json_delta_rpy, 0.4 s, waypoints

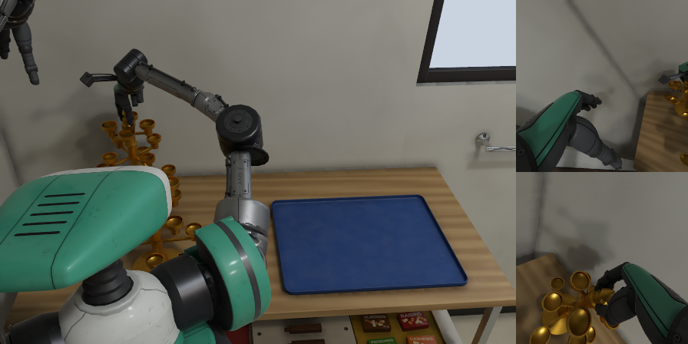R 698 -254 294, 1 0 -100, 99 -17 1, 17, tips 9 31 123, 25 62 126, 7 65 125, -10 41 58, -22 41 52. L 479 -3 586, 11 3 -99, -95 -28 -12, 96, tips 15 12 123, 21 -106 124, 4 -106 125, -13 -107 122, -28 -104 102. Base. Camera -484 89 967, 68 -44 -58, -54 -84 1

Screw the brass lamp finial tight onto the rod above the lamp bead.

{"right": {"position": {"x": -1.4, "y": -1.6, "z": 0.2}, "rotation": {"roll": -0.4, "pitch": 0.7, "yaw": -2.6}, "grip": 0.01, "thumb": {"thumb_x": 13.6, "thumb_y": 39.0, "thumb_z": -20.1}, "index": {"index_x": -4.6, "index_y": -21.9, "index_z": -9.9}, "middle": {"middle_x": -1.5, "middle_y": -20.1, "middle_z": -9.0}, "ring": {"ring_x": -0.1, "ring_y": 0.3, "ring_z": -0.5}, "little": {"little_x": 0.3, "little_y": 0.2, "little_z": -0.7}}, "left": {"position": {"x": -0.4, "y": -0.6, "z": 0.5}, "rotation": {"roll": 0.0, "pitch": -0.3, "yaw": 0.0}}, "base": {"forward": 0.0, "left": -0.1, "turn_left": 0.0}}
